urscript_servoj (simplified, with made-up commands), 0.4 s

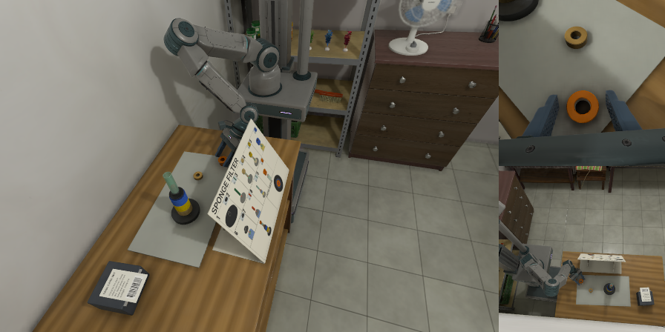R joints 42 59 53 141 51 -76 146, 480 -60 36, 52 -42 -74, -61 -79 2, 60. Torso joints 552. Base. Camera 1116 361 824, -60 -28 -75, -33 94 -9
servoj([0.7397, 1.0301, 0.9226, 2.4622, 0.8938, -1.3225, 2.5397])
rq_move(117)
set_torso([0.552])
set_base([0.000, 0.000, 0.0000])

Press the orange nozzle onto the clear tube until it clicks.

servoj([0.7391, 1.0311, 0.9215, 2.4616, 0.8928, -1.3227, 2.5401])
rq_move(189)
set_base([0.000, 0.000, -0.0002])
